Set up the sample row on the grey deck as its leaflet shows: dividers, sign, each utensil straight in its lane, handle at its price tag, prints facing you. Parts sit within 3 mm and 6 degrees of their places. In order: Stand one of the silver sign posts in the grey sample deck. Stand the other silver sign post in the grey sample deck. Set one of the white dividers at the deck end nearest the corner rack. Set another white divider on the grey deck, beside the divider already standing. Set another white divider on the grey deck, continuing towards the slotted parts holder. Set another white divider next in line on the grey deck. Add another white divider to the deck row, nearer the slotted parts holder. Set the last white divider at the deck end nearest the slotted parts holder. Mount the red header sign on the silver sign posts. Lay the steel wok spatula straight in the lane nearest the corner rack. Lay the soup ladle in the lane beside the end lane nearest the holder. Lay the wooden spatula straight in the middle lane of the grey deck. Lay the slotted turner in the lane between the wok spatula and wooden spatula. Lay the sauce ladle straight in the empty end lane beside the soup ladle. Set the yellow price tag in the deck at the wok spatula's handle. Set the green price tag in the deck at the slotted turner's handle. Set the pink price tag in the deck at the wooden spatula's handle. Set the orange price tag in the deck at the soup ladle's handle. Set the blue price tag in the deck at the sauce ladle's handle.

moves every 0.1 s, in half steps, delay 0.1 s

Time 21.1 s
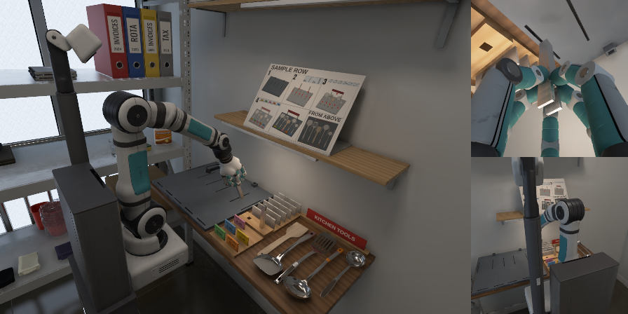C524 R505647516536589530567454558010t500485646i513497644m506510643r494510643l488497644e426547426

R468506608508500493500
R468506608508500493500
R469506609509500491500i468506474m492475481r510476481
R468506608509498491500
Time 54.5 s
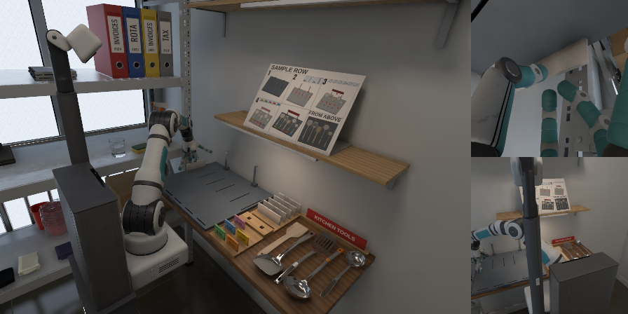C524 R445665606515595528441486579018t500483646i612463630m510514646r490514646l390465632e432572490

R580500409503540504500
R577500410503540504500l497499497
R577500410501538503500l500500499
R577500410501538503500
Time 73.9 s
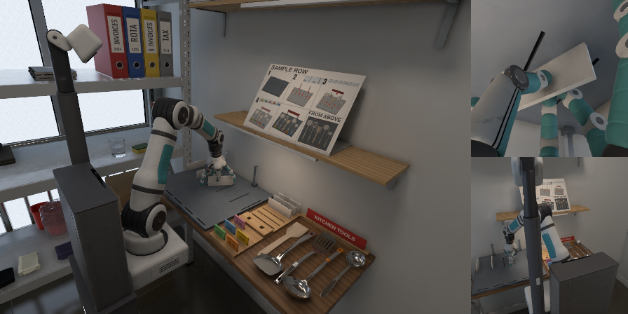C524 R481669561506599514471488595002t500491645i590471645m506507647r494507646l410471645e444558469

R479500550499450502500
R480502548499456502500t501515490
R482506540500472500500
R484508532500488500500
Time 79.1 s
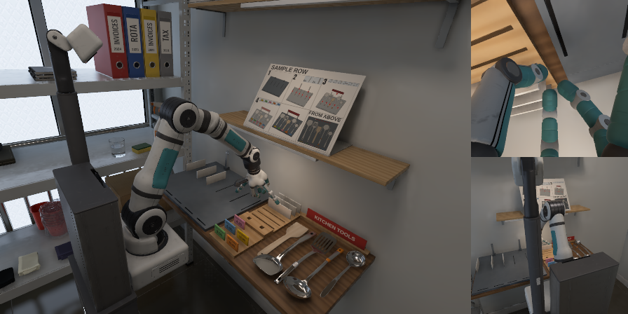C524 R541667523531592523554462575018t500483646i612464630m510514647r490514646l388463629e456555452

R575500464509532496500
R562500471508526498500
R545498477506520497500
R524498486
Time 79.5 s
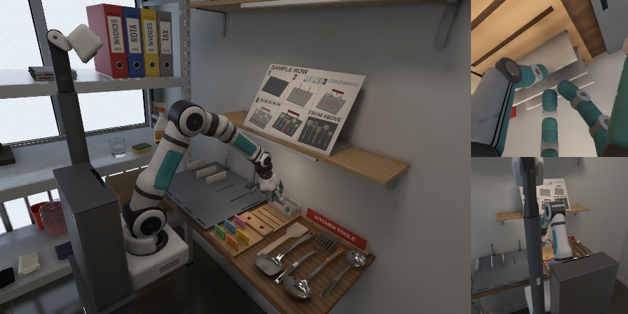C524 R555668517538590522567457560018t500483646i612464630m510514647r490514646l388463629e461557452

R507498495501504498500
hold
hold
R498516499
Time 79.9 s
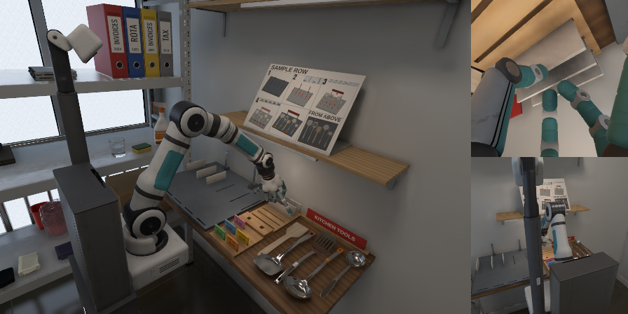C524 R556668516539590522568456559018t500483646i612464630m510514647r490514646l388463629e462557452

R498534499
R500540500
R500534500
R499518497
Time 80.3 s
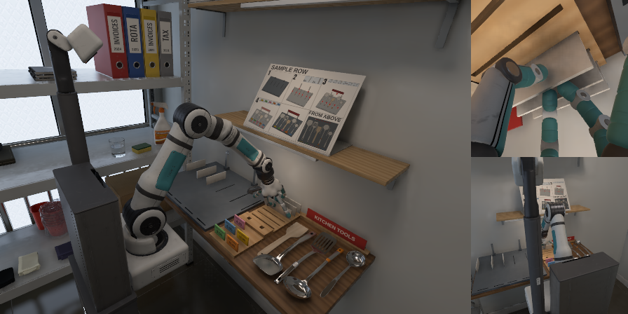C524 R556675517539590522568456559018t500483646i612464630m510514647r490514646l388463629e465559455

hold
R499498497
Rt500501500i501499499m499499500r501499500
Rt500505500m497496500r502496500
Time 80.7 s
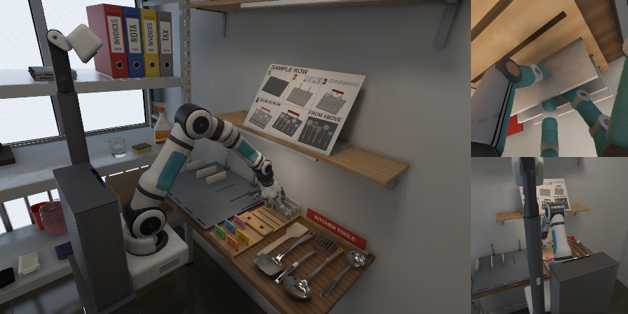C524 R556676516539590522568456559018t500483646i612464630m510514647r490514646l388463629e465559455

hold
Rt500505500i501500499m497496500r503496500
Rt500505500m497496500r503496500
Rt500505500m497496500r503496500
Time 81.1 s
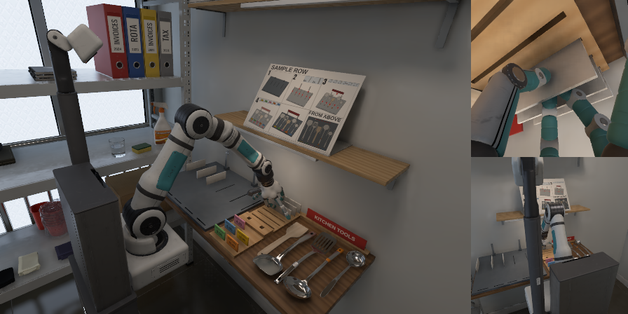C524 R556676517539590522568456559009t500489647i612463630m508510647r492510647l388463629e465559455

Rt500499499r501499499
Rt500506496i501500499m496494496r504494496l500500501
Rt500512492i498501502m493491492r507490492l502501502
Rt500517490i495502504m491488490r510488491l506502505
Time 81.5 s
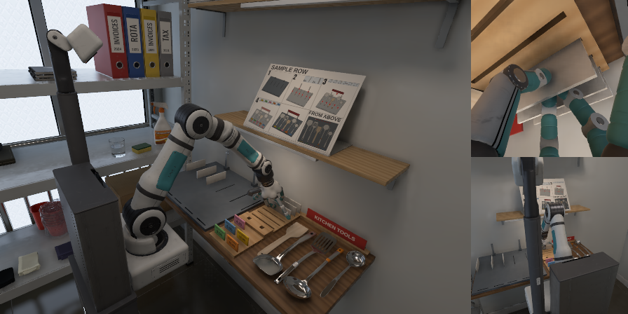C524 R556676517539590522568456559004t500490646i610464632m506508647r493508647l388463629e465560455

Ri493502506m491489491l506502505
Ri494502505l506502505
Ri494502505r509488491l506502505
Rl506502504
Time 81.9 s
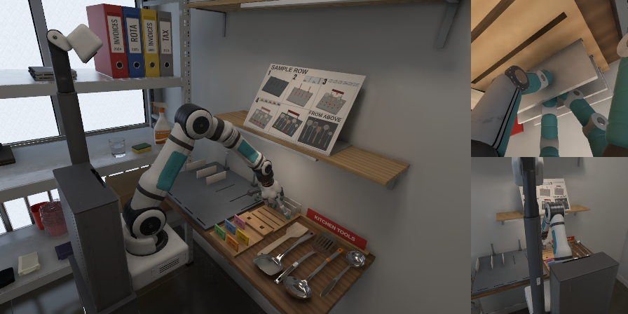C524 R556676516538590522568457559003t500491646i603467638m506508646r494508646l395466636e465560455

Rl506502504
R498494499l506502504
R493478496l507502504
R483464493500498500500l507502504
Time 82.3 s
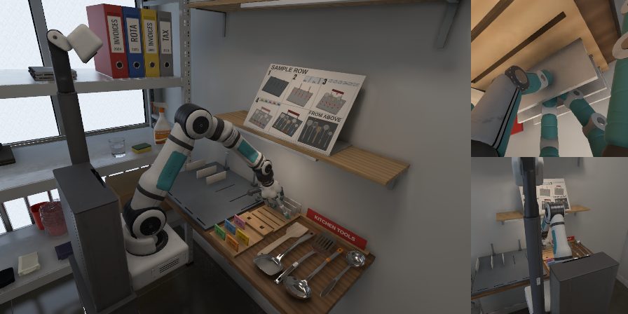C524 R555675516539590522568456559003t500491646i600467640m506508646r494508646l403468641e464559454

R455464491500490500500t500514491l507502504
R422474493497482501500
R400482499496476503500m492490492l504502502
R390492505495470504500
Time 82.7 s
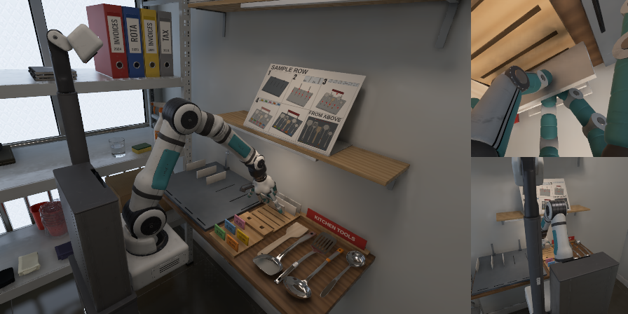C524 R540669516535590525561458567002t500491646i600468640m506507646r494507646l410470645e453553449

R386496508495468504500
R383498508495466504500
R382496510495466504500
R388496516494464506500
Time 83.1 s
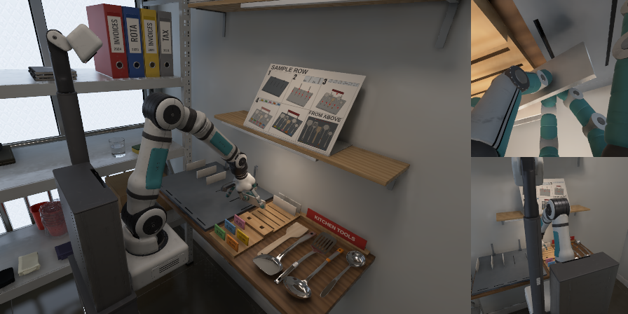C524 R518668518528592529546461580002t500491646i600468640m506507646r494507646l411471645e444550444

R408498525493462505500
R430498535492460502500
R452500544490454501500
R468500549490450501500t500515490m492491493r510490492
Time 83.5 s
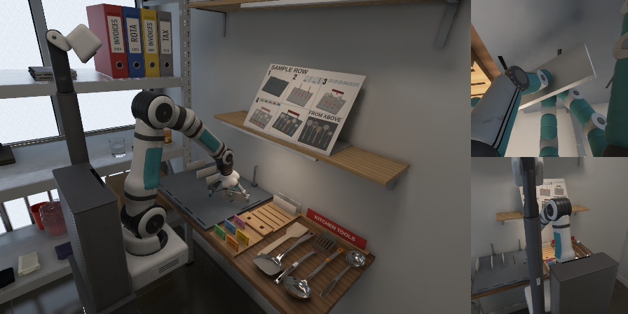C524 R500668524518594530521467592002t500491646i600468640m506507646r494507646l411471645e438548441

R479500555491450500500
R485500560489450499500
R487500561489448499500
R487500561489448499500
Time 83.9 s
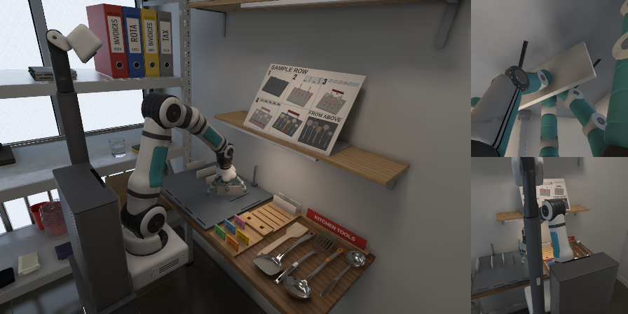C524 R495669539507596526480476595002t500491646i600468640m506507646r494507646l411471645e444551452

R487500561489450499500
R487500561489450499500
R486500558490452497500
R486500554492456498500
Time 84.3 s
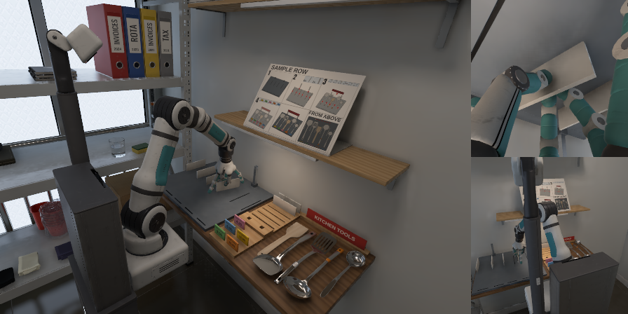C524 R491669552500598518445485582002t500491646i600468640m506507646r494507646l411471645e448557464

R486506545496472500500
R488510534
R490506517500498500500
hold
